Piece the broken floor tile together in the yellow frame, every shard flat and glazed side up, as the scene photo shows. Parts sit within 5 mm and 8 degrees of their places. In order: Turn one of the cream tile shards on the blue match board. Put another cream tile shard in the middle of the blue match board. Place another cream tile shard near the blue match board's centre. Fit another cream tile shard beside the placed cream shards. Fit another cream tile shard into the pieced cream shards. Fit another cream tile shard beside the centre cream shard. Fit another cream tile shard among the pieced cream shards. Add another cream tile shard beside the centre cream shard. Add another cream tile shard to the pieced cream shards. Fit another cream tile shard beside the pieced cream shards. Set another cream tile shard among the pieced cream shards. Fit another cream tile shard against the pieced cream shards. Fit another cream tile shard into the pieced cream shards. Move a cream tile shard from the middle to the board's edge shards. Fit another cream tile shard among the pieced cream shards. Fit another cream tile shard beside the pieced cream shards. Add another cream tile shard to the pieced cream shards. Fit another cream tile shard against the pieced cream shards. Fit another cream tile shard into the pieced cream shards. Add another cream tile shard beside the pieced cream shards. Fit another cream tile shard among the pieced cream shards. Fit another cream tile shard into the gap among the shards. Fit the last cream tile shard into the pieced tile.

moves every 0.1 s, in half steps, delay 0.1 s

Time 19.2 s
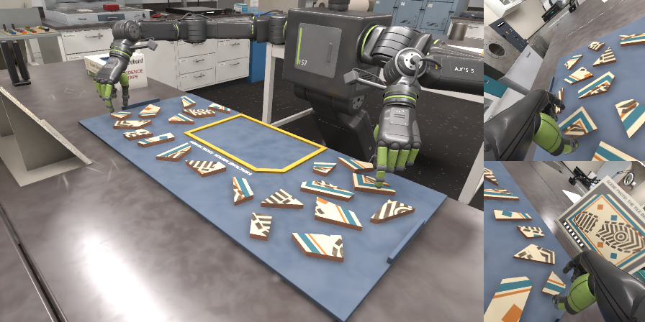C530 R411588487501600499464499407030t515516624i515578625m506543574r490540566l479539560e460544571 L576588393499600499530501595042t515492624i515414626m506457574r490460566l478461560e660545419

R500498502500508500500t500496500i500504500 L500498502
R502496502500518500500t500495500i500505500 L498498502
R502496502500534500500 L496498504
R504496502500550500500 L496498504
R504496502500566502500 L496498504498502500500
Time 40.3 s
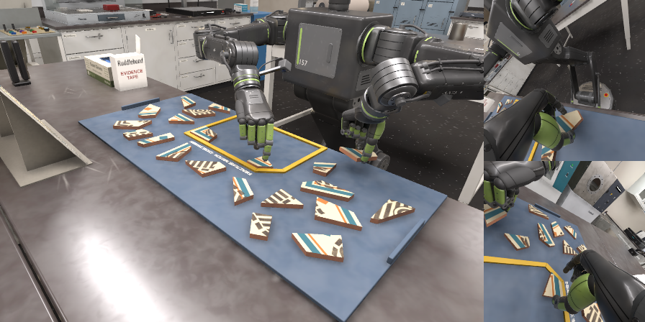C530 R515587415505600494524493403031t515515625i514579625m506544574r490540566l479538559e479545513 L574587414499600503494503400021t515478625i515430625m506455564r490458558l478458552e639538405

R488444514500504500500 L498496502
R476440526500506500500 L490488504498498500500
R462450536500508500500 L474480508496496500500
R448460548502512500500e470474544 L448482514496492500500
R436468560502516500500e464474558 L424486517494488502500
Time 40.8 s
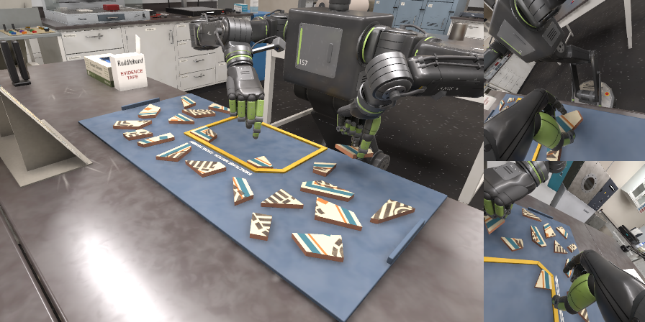C530 R508574421504600493518493402031t515515625i514579625m506544574r490540566l479538559e475539517 L569585414499600501496501400021t515478625i515430625m506455564r490458558l478458552e637537405

R424480569502518502500 L404490521490486504500
R415490575504518502500 L392494523490484504500
R413494577504520500500 L388496523490482504500e408486485
R413498579502522500500 L386498525490480504500e406484491
R413498579502520502500 L386498525488480502500e402482499
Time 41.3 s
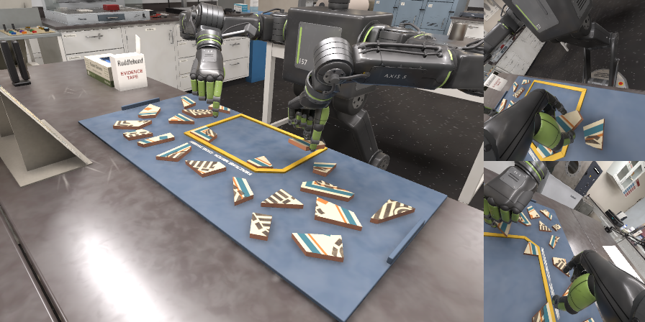C530 R485571441502600495500495400031t515515625i514579625m506544574r490540566l479538559e465536537 L540583419498600493511493401021t515478625i515430625m506455564r490458558l478458552e617534400

R413500579504520500500 L390500523488482502500e404488505
R411496579504520500500 L400504519490484504500e412494509
R411494577502520502500 L416510517492486504500e428498512
R413500577504522502500 L442522512494490502500t502491498r499499499e444502512
R415502575504522500500 L466526508496494502500
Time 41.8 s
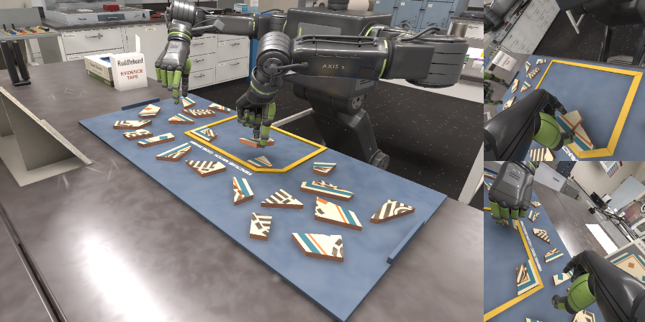C530 R460571463500600497480497402031t515515625i514579625m506544574r490540566l479538559e460536560 L513586424499599484526485405021t515478625i515429625m506455564r490458558l478458552e592531401

R424506569502518500500e502504556 L486516504
R434512560502516500500e504502548 Le496506500
R446518548502514502500
R460524538502510500500
R472522524500506500500
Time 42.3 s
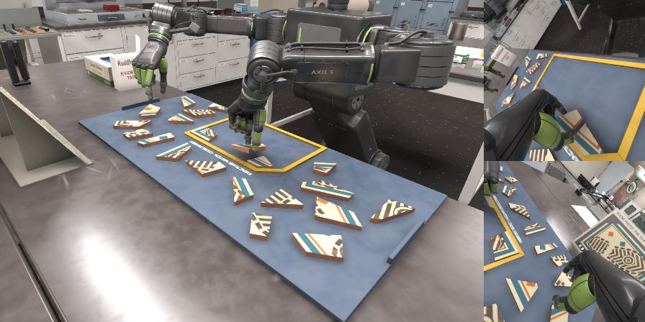C530 R442575479500600499465499406031t515515625i514579625m506544574r490540566l479538559e461538576 L510589425498599483528484405021t516478624i515429625m506455564r490458557l478458552e588533402

R484528516502504500500
R494518508
Lt499491499
hold
hold
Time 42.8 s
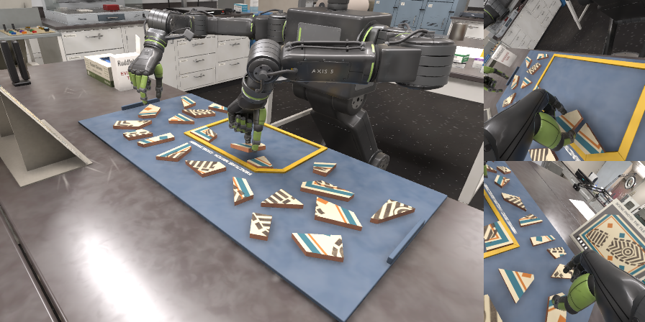C530 R438580482501600500462500407031t515515625i514579625m506544574r490540566l479538559e461540579 L510589425498599483528484405021t516478625i515430625m506455564r490458557l478458552e588533402

hold
hold
R504498498 L504498498
hold
hold
R504498500
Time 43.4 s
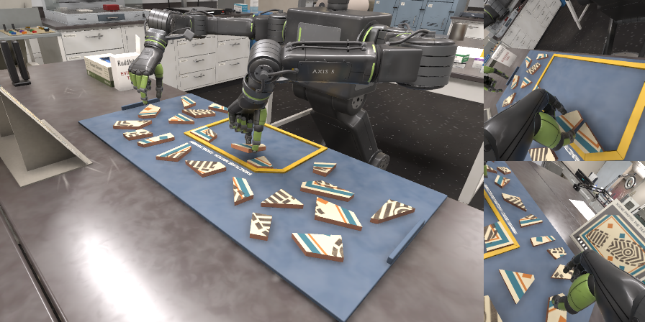C530 R438580482500600500462500407031t515515625i514579625m506544574r490540566l479538559e461540578 L510589424498599483528484405021t515478625i515429625m506455564r490458557l478458552e588533402

hold
hold
L500502502496498500500
L496506502494498500500
L498510502
L500514500498500500500
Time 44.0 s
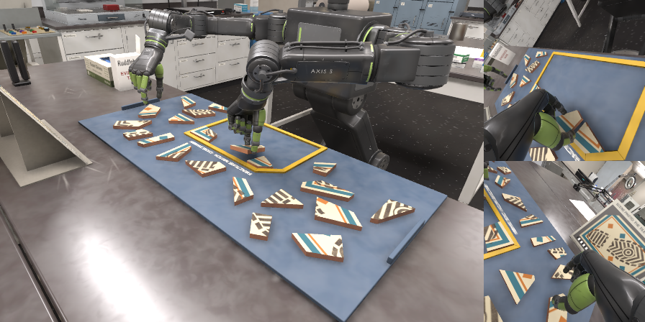C530 R439580482500600500462500407031t515515625i514579625m506544574r490540566l479538559e461540578 L509590425499598481529482406021t515478625i515429625m506455564r490458557l478458552e587532402

L502512500
L502508500
L502504498
L502500496
hold
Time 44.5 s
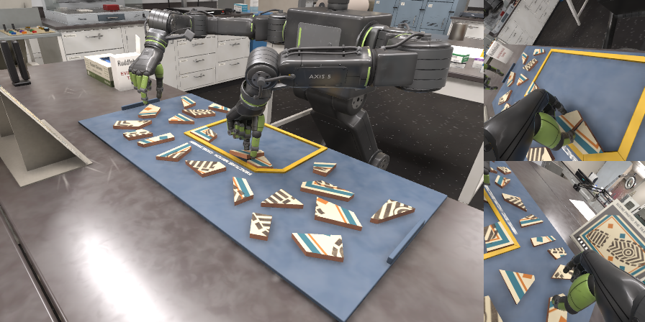C530 R439580482501600500462500407031t515515625i514579625m506544574r490540566l479538559e461540578 L509593424499598480529481406021t515478625i515429625m506455564r490458557l478458552e587534402

Lt502491498
hold
hold
Lt500495499i500504499
Lt499500500i500501500
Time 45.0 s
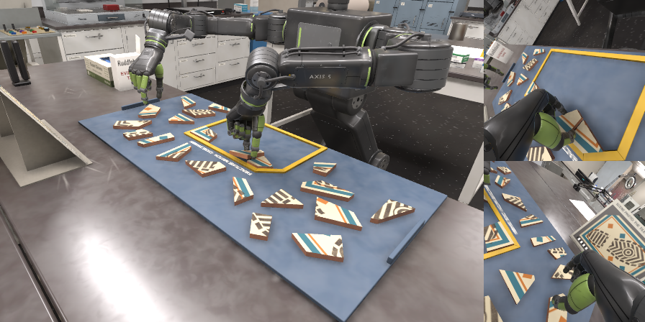C530 R438580482501600500462500407031t515515625i514579625m506544574r490540566l479538559e461540578 L509593424499598480529481406021t516478625i515429625m506455564r490458557l478458552e587534402

Lt499502500i500498500
Lt499504500i500496500
Lt499506500i500495500m500501502r500500502l500500502
Lt500504500m500501505r500502503l500502504
Lt500501500m500500506r501503504l500501503
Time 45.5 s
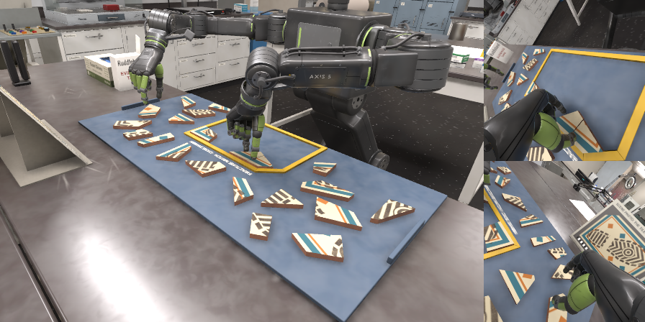C530 R438580482501600500462500407031t515515625i514579625m506544574r490540566l479538559e461540578 L509593424499598480529481406029t515484625i515424625m506456565r490458558l478459553e587534402

Lm500500506r500501503l501502504
Lm500500505r500500502
Lr500500502l501501503
L502498498r500500502
L502498492m500500501r500500502
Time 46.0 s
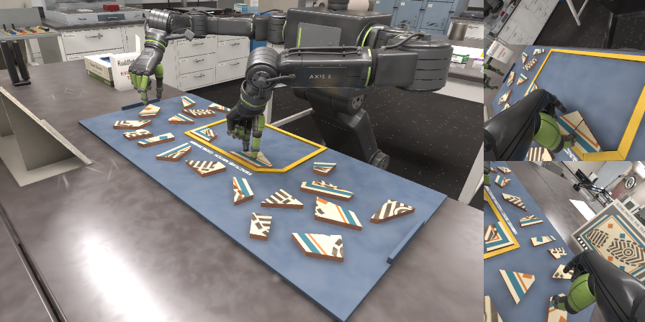C530 R438580482501600500462500407031t515515625i514579625m506544574r490540566l479538559e461540578 L509593424499598480529481406029t515484625i515423625m506456574r490460563l479461558e587534402

L502498492r500500502l500500501
Lr500500502
hold
hold
L504494500
L504484502
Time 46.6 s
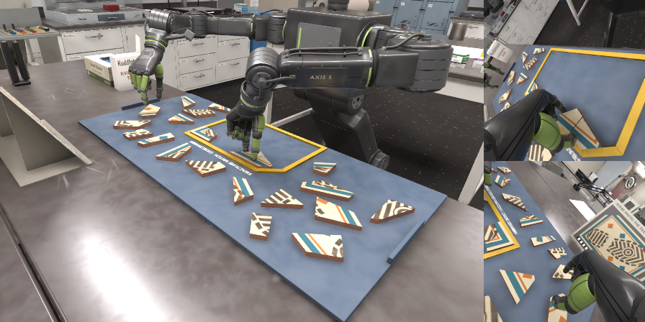C530 R438580482501600500462500407031t515515625i514579625m506544574r490540566l479538559e461540578 L509593422499598480529481406029t515484625i515423625m506456574r490460566l479461560e587534402

L502474504
L502468504
L502472502e498484502
hold
hold
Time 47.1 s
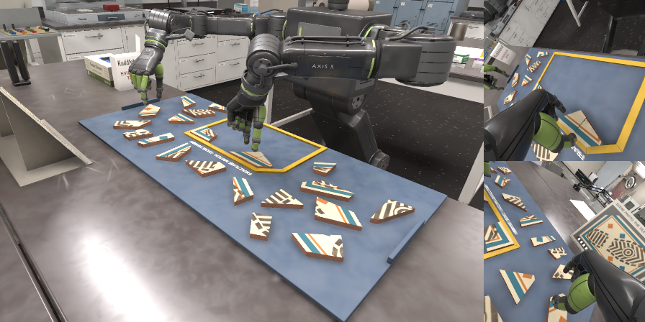C530 R439580482500600500462500407031t515515625i514579625m506544574r490540566l479538559e461540578 L509587423499598480529481406029t515484625i515423625m506456574r490460566l479461560e587531402

hold
hold
L500484510500494498500t500496500i500503500
L498470520502486498500t501492499i501507499m500500497r500500497l501499498
L492468534504474498500t500497500i500503500m500501500r500499500l501500500
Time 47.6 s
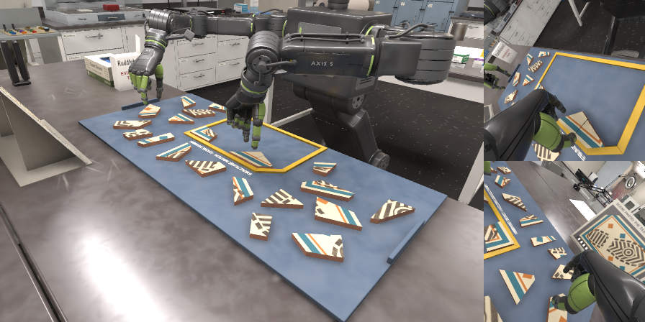C530 R438580482501600500462500407031t515515625i514579625m506544574r490540566l479538559e461540578 L509585424500598480532481407026t515481625i515425625m506456574r490460566l479461560e587530403

L488476550504460498500t500502500i500499500m500500501r500500501
L482482568506446498500l500500501e490472508
L477486580508436498500e490466510
L477492588510430500500e484462514
L477496588512430502500e480450520
